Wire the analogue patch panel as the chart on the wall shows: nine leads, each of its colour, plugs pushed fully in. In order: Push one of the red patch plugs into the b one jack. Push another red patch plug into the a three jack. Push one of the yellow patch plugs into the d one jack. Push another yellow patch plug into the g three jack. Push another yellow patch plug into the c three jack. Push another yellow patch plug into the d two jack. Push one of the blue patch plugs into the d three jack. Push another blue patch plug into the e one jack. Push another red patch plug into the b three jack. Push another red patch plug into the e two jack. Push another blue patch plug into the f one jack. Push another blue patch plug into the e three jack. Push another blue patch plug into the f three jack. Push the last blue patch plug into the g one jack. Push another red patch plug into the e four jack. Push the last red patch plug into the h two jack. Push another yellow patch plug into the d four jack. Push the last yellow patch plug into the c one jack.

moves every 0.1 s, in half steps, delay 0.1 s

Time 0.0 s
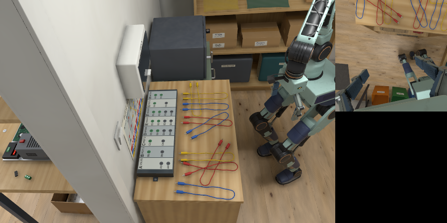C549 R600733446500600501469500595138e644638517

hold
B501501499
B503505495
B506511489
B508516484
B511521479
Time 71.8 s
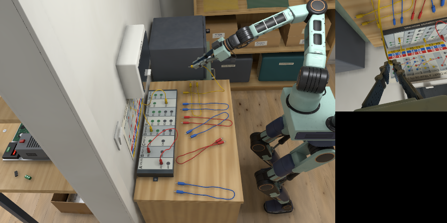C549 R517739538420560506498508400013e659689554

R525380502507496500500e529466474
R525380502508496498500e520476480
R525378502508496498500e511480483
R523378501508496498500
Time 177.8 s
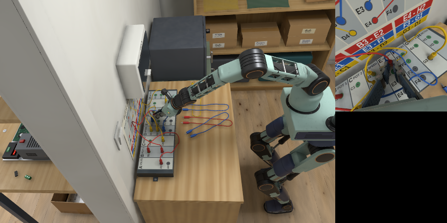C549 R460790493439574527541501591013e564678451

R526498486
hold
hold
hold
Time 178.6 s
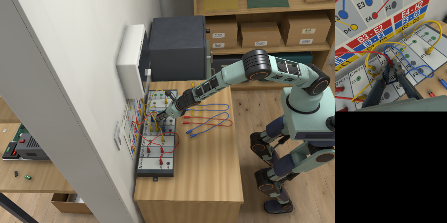C549 R464791491438574527541501591013e565677448

R503520499
R504526498
R504528498
R505530496501500496500
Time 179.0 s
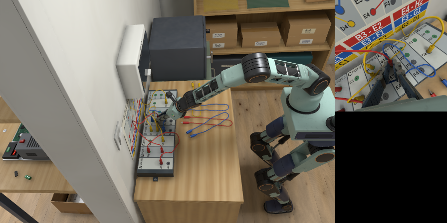C549 R464793491437573528541501591013e564680446

R505530496
R504520498
R503512499
R500504500
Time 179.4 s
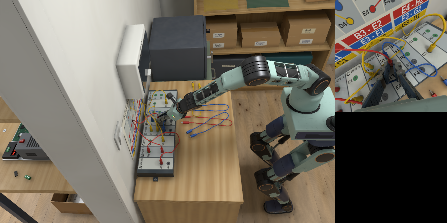C549 R464794491438573528541500591013e564681446

R500502500
hold
hold
R501502498500500500515
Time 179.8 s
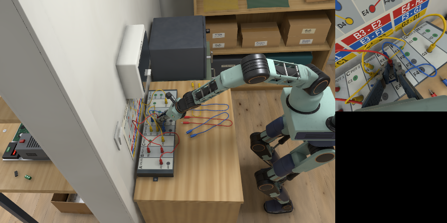C549 R464794491439574528541500591013e564680447

hold
hold
hold
R503486499
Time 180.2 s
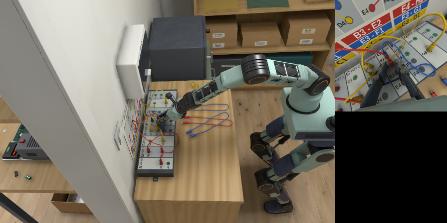C549 R464794490439574528541500591028e564680447

R507460497
R513428494
R520402491
R524392492504494498500
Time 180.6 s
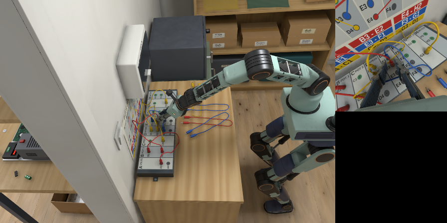C549 R466783489438574528541500591028e571669448

R528396490508486495500
R530422491516474494500
R526456493525458490500
R522488495532448487500
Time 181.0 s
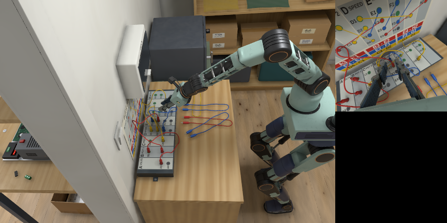C549 R472764487437574525527491596028e583656454

R520508499533446490500
R519518496532446492500
R519520496532446492500
R522522495533444493500
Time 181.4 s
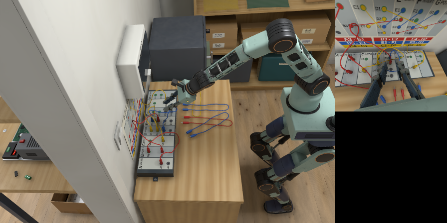C549 R477766487434574515481464591028e585654460

R522522495534446496500
R522522495533448497500e495506482
R522522495533448497500e493510478
R522524495534446499500
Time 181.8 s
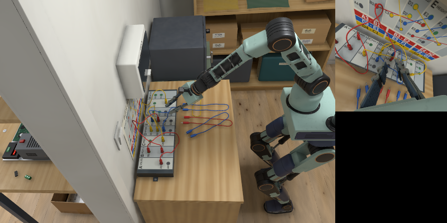C549 R482771486432573506447445565028e584655458

R522524495535446501500
R522522495534448503500
R521522497536448504500
R521524497536448507500
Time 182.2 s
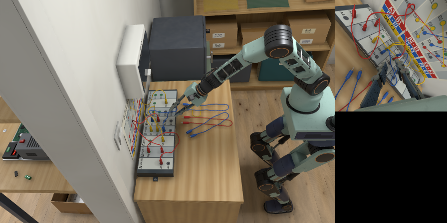C549 R487776485430571497430432522028e581659452

R520524494536448507500
R522524495535448509500
R521522497535448509500
R521522497536450511500e474538474
